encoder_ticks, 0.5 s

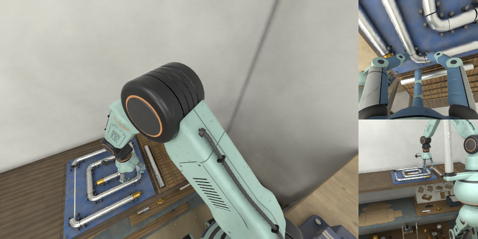R joints -29 32 107 -6 34 83, 405 238 873, 0 0 -100, 65 -76 0, 43, tips 0 -30 147, 26 15 147, -26 15 147. Torso joints 276. Base. Camera 45 173 1529, 63 -32 -71, -45 -89 0
1718,2415,3261,1977,2440,2994,43,0,-30,147,26,15,147,-26,15,147,276,0,0,2048

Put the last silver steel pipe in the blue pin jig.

1854,2440,3222,1998,2447,3218,43,0,-30,147,26,15,147,-26,15,147,276,0,0,2048
